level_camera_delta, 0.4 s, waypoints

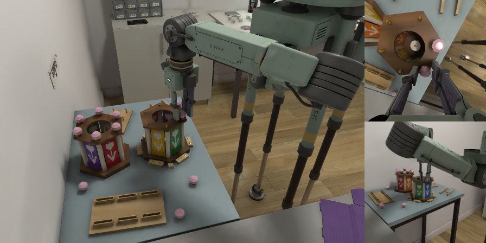R -5 458 684, 0 100 0, 79 0 62, 31. Base. Camera 617, 0 59 81, 100 1 0

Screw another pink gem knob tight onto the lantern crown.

R500500499501387499500 B500500500
